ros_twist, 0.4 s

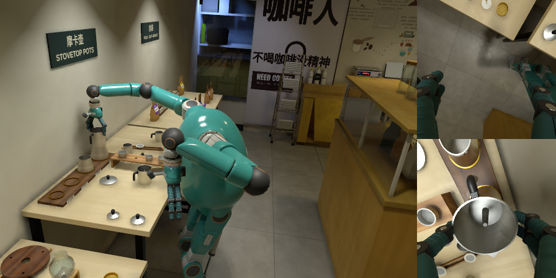R 551 -384 1035, -1 -1 -100, 76 -65 0, 83, tips 0 -53 145, 12 47 146, -12 47 146. L 200 488 1111, 0 1 -100, 3 -100 -1, 126, tips 0 75 145, 12 -74 147, -12 -74 147. Base. Camera 289 1392 1734, -20 -90 -39, -98 20 5

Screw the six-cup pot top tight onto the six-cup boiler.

right_twist: {linear: {x: -0.003, y: -0.002, z: -0.001}, angular: {x: -0.02, y: -0.01, z: -2.06}}
right_gripper: {position: 0.068}
right_thumb: {thumb_x: 0.000, thumb_y: 0.000, thumb_z: 0.000}
right_index: {index_x: 0.000, index_y: 0.000, index_z: 0.000}
right_middle: {middle_x: 0.000, middle_y: 0.000, middle_z: 0.000}
left_twist: {linear: {x: 0.000, y: 0.000, z: 0.000}, angular: {x: 0.00, y: 0.00, z: 0.00}}
left_gripper: {position: 0.126}
left_thumb: {thumb_x: 0.000, thumb_y: 0.000, thumb_z: 0.000}
left_index: {index_x: 0.000, index_y: 0.000, index_z: 0.000}
left_middle: {middle_x: 0.000, middle_y: 0.000, middle_z: 0.000}
cmd_vel: {linear: {x: 0.000, y: 0.000}, angular: {z: 0.000}}
